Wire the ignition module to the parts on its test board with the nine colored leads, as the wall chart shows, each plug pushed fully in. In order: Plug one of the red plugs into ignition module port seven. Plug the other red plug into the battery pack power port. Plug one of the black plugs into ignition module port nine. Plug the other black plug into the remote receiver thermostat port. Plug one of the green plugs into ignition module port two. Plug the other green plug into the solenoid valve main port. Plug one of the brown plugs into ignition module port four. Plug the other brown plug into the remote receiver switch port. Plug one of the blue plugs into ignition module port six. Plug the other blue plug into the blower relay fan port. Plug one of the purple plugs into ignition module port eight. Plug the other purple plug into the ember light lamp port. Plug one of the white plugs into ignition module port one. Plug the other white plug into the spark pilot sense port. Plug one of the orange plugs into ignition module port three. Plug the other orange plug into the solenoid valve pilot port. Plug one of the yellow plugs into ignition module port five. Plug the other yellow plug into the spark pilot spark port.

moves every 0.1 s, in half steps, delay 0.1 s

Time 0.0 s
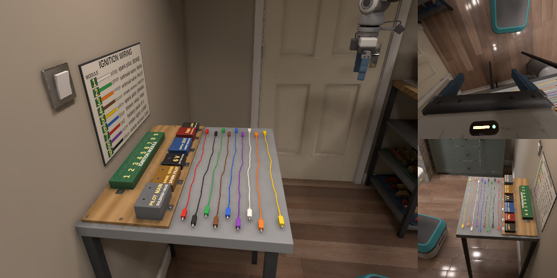C527 R629567485500600500465500406110e668472409

hold
B502500500
B509500499
B518500498
B526500497
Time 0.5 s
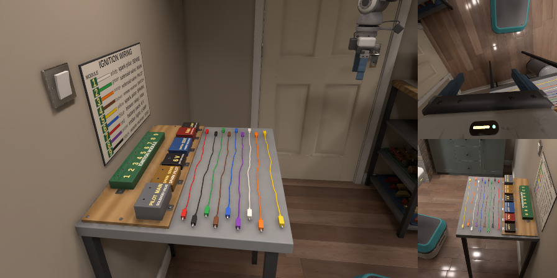C527 R627566486500600500465500406110e666472409

B533500495
B539500493
B544499491
B547499490
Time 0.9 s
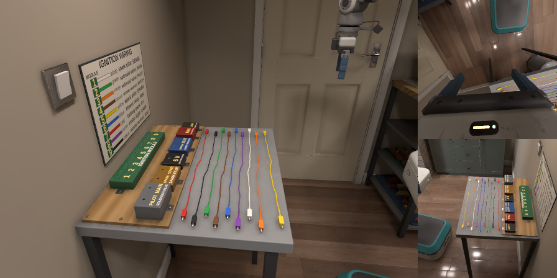C527 R613566491500600500465500406110e653472414

B549499491
B549499492
B548499492
B544499494
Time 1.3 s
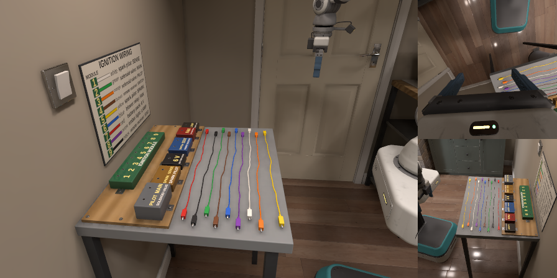C527 R595566500500600500463500407110e634472422

B539499495
B533499496
B525498497
B516498499
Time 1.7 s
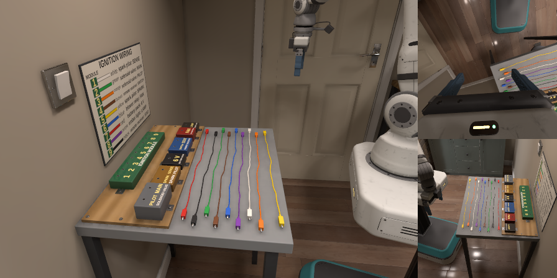C527 R581567507500600500461500408110e618472429

B508498502
hold
hold
B500500500
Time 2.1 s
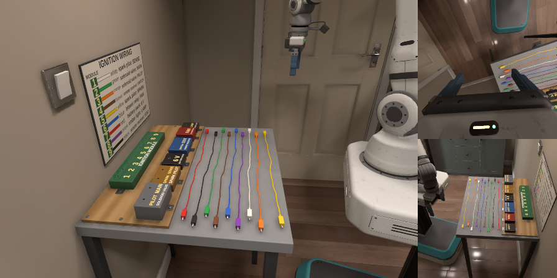C527 R579567508500600500461500408110e614472430

R500504500
R500516500e500516500
R500528500e500532500
R500540500e500540500
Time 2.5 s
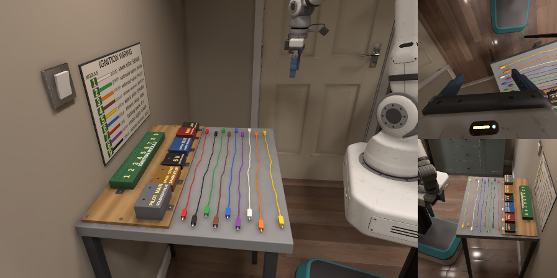C527 R579569508500600500461500408110e614473431

R500548500e499542502
R500552500e499544504
R500544500e500542500
R500538500e501540498
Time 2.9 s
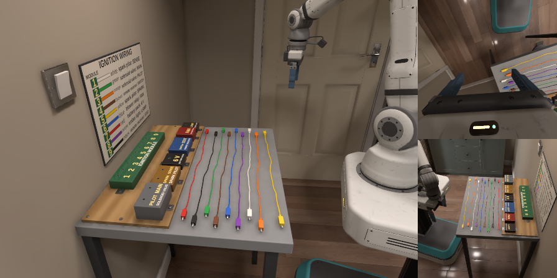C527 R579580508500600500461500408110e614482431

R500538500e500540500
R500540500e500540500
R500540500e500540500
R500540500e500540500
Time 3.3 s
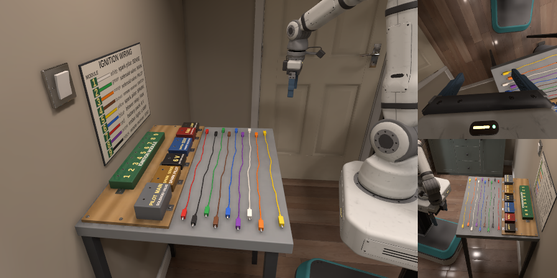C527 R579589508500600500461500408110e614491431

R500538500e500540500
R500538500e501540498
R500538500e501540498
R500540500e500540500
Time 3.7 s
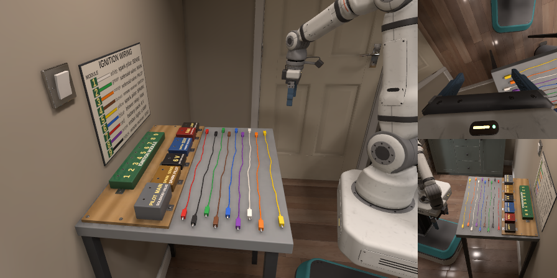C527 R579597508500600500461500408110e614500431

R500536500e501540498
R500528500e502540494
R500514500e501526496
hold
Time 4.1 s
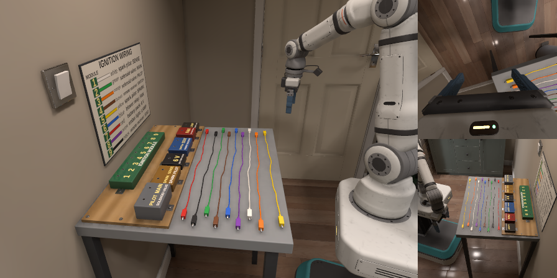C527 R579604508500600500461500408110e614509431

hold
hold
hold
hold
R495492492498502499460
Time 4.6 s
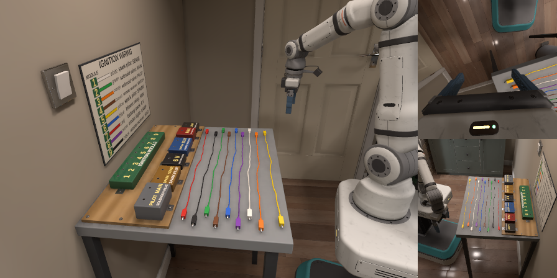C527 R579604508500600500461500408110e614510430

R484480479496504499460
R466474460495510496460
R447474440489516494460
R434482425486520493460
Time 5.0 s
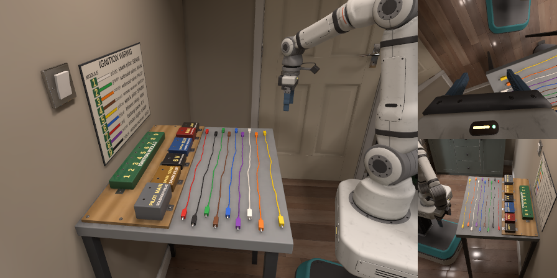C527 R574600502502600497456498410084e614509428

R427492415482524491460
R424496410483528489460
R423498410483528489460
R423498410480526491500
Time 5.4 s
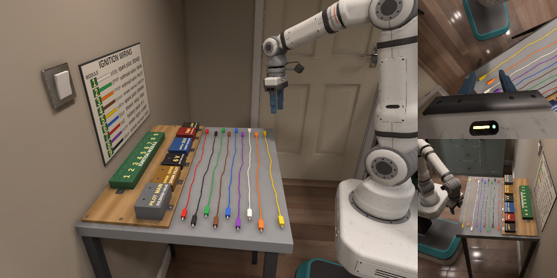C527 R558598483508598484439492421048e610510426

R424498410480526491500
R423498410480528491500
R423496410480528491500
R422498411480528491500
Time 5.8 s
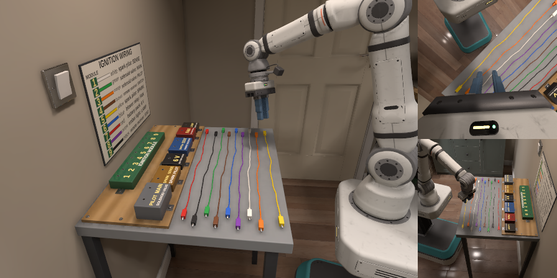C527 R541597464510594469424488436022e603511426

R420498411480528491500
R421498409480528491500
R420498411480528491500
R422498411482528491500
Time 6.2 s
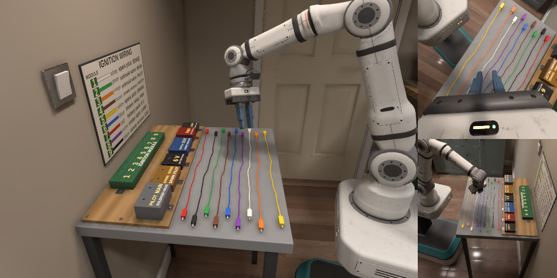C527 R524597444510588454412487455022e594513427

R420498411482528491500
R420496411480528491500
R420498411480528491500
R420498411480530491500
